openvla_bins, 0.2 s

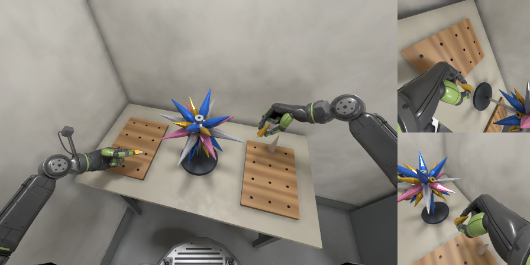R 222 -10 603, -50 66 55, -46 -75 48, 6, tips 15 32 124, 16 60 126, 7 45 63, -10 42 56, -22 41 51. L -248 75 659, 95 -2 30, 30 6 -95, 5, tips 16 -33 124, 16 -61 125, 7 -45 63, -10 -43 56, -22 -41 51. Base. Head 0 52. Camera 1417, 0 -62 -79

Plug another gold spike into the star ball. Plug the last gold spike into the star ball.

101 115 119 116 114 146 0 128 128 128 128 128 128 128 128 128 128 128 128 128 128 128 157 125 124 129 156 96 0 128 128 128 128 128 128 128 128 128 128 128 128 128 128 128 128 128 128 128 128
